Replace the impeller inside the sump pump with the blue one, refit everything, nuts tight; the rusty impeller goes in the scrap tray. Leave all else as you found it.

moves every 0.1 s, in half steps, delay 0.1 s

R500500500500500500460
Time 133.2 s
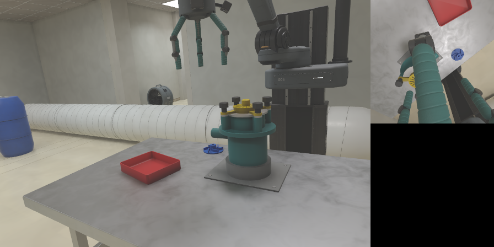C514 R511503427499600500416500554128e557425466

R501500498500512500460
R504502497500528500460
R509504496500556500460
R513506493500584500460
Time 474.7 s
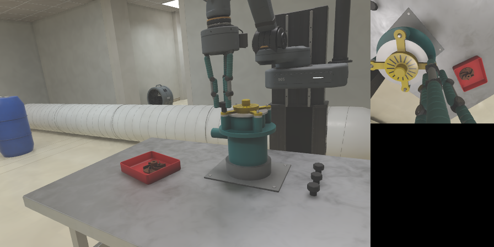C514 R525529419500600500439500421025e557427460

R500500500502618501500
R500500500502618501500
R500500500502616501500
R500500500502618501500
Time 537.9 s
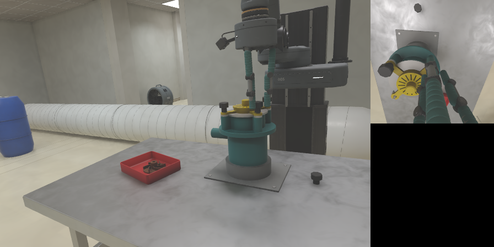C514 R545528406500600500528500404033e567427453

hold
hold
R501500503500508500483
R502500501500520500500
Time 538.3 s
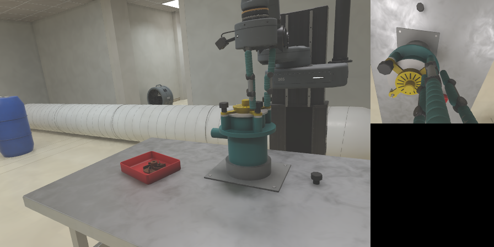C514 R545528406500600500529500404033e567427453

R500500500500558500500
R500500500500598500500
R498500499500614500500
R498500499502616501500
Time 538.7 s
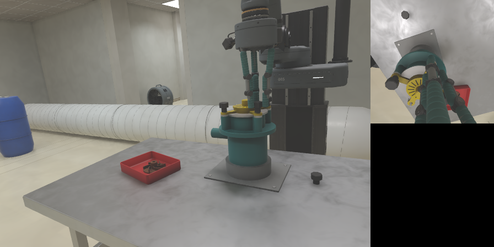C514 R545528406500600500477500403026e568426453

R498500499502618501500
R500500500501618503500e516496490
R500500500501618503500
R500500500502618501500
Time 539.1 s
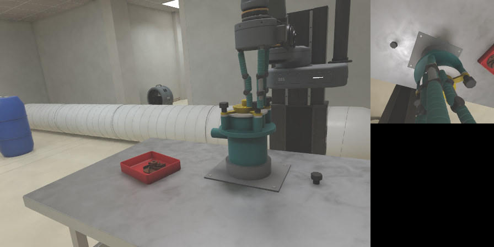C514 R545528406500600500410500456025e570426451

R500500500502618501500
R500500500502616501500
R500500500502616501500
R500500500502616501500
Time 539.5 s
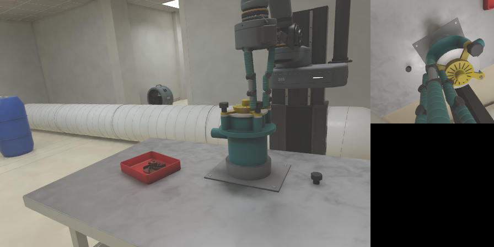C514 R545528406500600499410500543025e572425450

R500500500502616501500
R500500500502616501500
R500500500502618501500
R500500500503618499500
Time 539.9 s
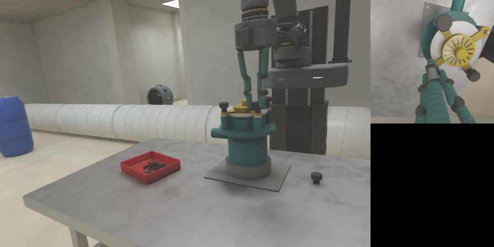C514 R545529406500600499476501597025e574425449

R502500501503618499500
R502500501502618501500
R502500501502616501500
R503500499503616499500
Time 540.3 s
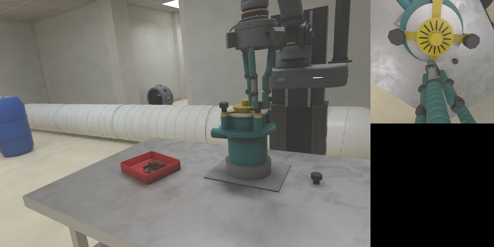C514 R545529406500600499560501580025e577426447

R503500499503618499500
R503500499503614499500
R503500499503594499500
R503500499503570499500
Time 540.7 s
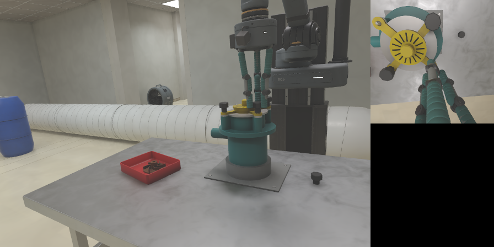C514 R545529406500600499600500507025e579427446

R501500498503538499500
R501500498501514498500
hold
hold
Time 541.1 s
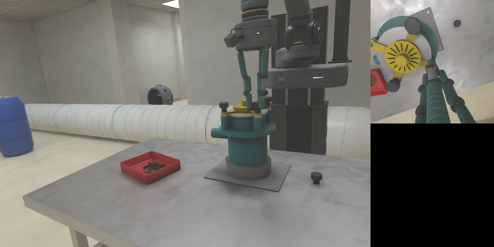C514 R545529406500600500598500482025e580427445

R503500499500492500510
R503500499500478500508
R501500498501440498500
R498500499501402498500
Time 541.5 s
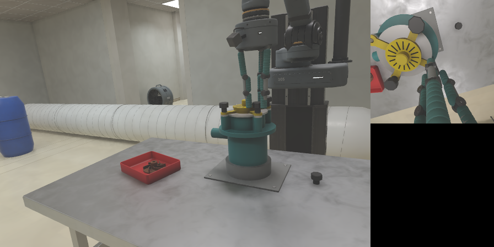C514 R545529406500600500600500494033e580427445

R497500501498386499500
R499500502498384499500
R502500501500382500500
R500500500500382500500
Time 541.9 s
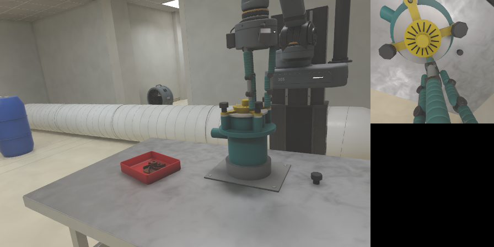C514 R545529406500600500570500572033e578426446

R500500500499382497500
R499500502499384497500
R500500500498384499500
R500500500498382499500
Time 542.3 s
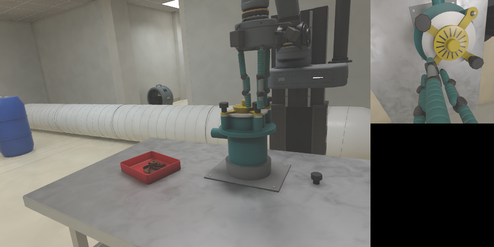C514 R545529406500600500488500599033e575426448

R500500500501382498500
R498500499501382498500
R500502500498384499500
R500500500498384499500
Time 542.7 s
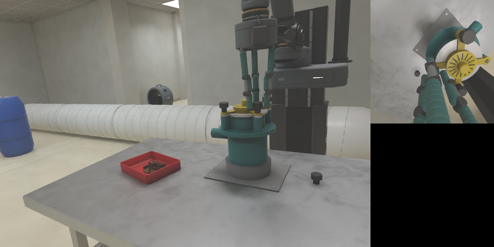C514 R545529406500600500415500553033e573426449

R500500500501384498500
R500500500501384498500
R500500500498384499500
R500500500498384499500
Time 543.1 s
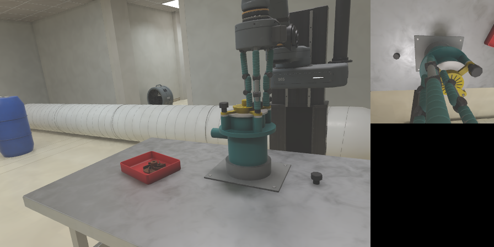C514 R545529406500600500405500468033e571426450

R499500502500382500500
R498500499501382498500
R498500499501382498500
R500500500498386499500
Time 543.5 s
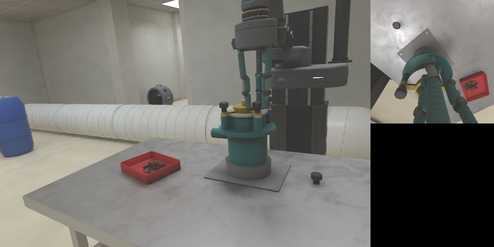C514 R545529406500600501465501406033e569426452

R500500500498404499500
R500500500500430500500
R500500500500462500500
hold
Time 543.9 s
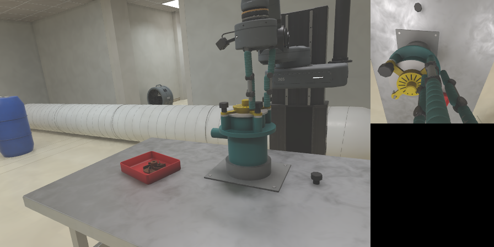C514 R545529406500600500528500404033e567427453

hold
hold
R500500500500508500483
R500500500500520500500
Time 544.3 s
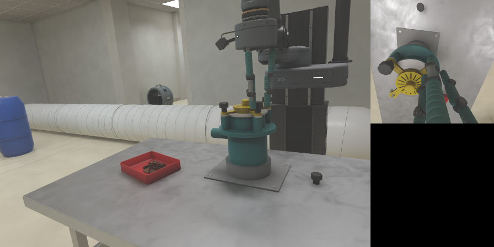C514 R545529406500600500529500404033e567427453

R500500500500558500500
R500500500500596500500
R500500500502614501500
R500500500502618501500
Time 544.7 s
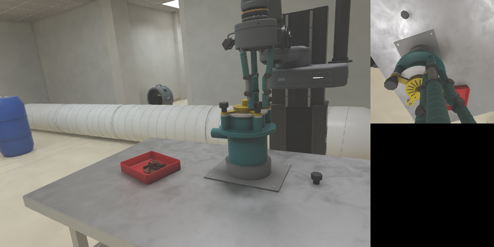C514 R545529406500600500477500403026e568426453

R500500500500618500500
R500500500500616500500
R500500500500618500500
R500500500502618501500
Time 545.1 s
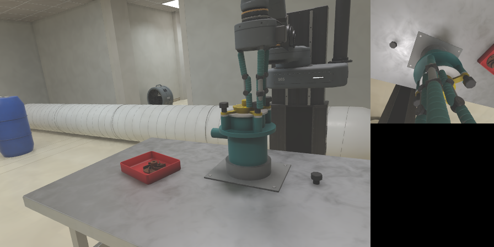C514 R545529406500600500410500456025e570426451

R501500498502618501500
R501500498502616501500
R501500498502616501500
R500500500502618501500
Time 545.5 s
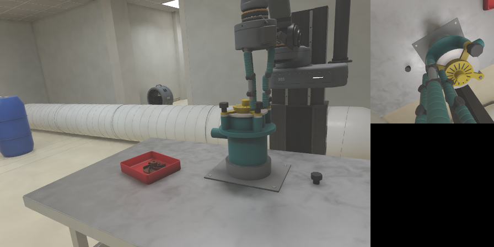C514 R545529406500600500409500542025e572426450

R500500500502616501500
R500500500502616501500
R500500500502618501500
R500500500502618501500
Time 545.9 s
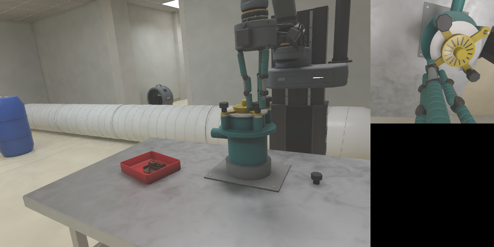C514 R545529406500600499476501597025e574426449

R500500500502616501500
R500500500502616501500
R500500500502616501500
R500500500503618499500
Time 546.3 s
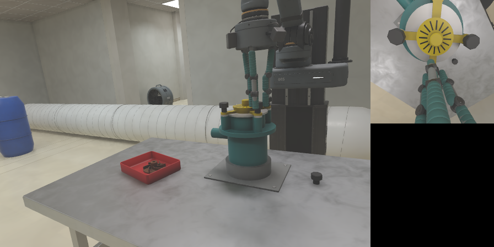C514 R545529406500600499568501573025e577426447

R500502500503618499500
R500502500503612499500
R500500500503594499500
R500500500503572499500
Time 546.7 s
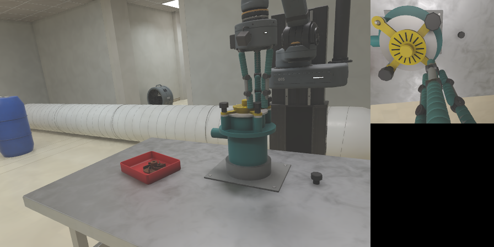C514 R545529406500600499600500508025e579427446

R500500500502540501500
hold
hold
hold
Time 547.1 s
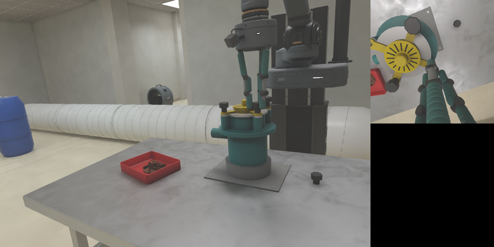C514 R545529406500600499599500483025e579427445

R500500500502494501510
R500500500502480501508
R500500500500442500500
R499500502501402498500
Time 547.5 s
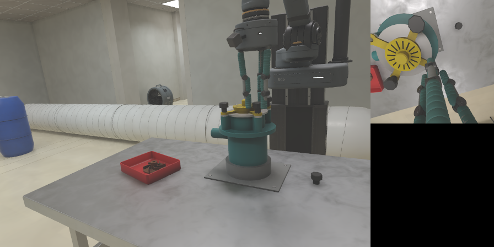C514 R545529406500600500600500495034e579427445

R499500502501386498500
R500502500498384499500
R500502500498384499500
R500500500500382500500
